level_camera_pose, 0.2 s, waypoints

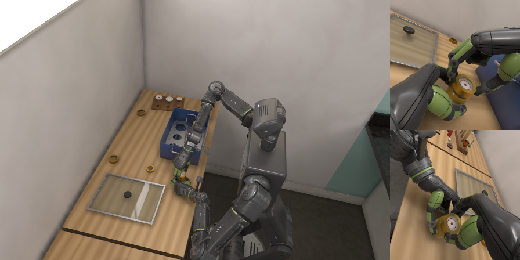R 41 1270 1021, 0 100 1, -61 1 -79, 39, tips 16 19 124, 23 74 125, 6 73 125, -10 43 56, -22 42 51. L 39 1314 1021, 0 44 90, 100 0 0, 44, tips 15 -15 124, 24 -73 126, 6 -74 126, -10 -42 56, -22 -41 51. Base. Camera 1348, 6 68 73, 100 -9 0
R510818505500600501439501421039t500500500i500500500m500500500r500500500l500500500 L510829505500544590600500500044t500500500i500500500m500500500r500500500l500500500 B500500500

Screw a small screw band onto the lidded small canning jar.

R510818505501600500423501436024t502531491i499484496m500486496r500500499l501499501 L510829505500544590600500500029t502469493i498515497m500516495
